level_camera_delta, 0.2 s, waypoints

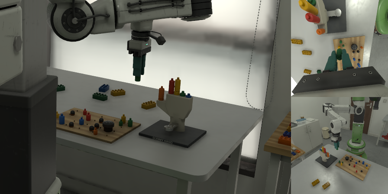R 2 424 1686, 0 100 0, -40 0 -92, 19. Base. Camera 651, 2 29 96, 100 -6 0

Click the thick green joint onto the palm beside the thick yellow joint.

R549471496500498500481 B500500500
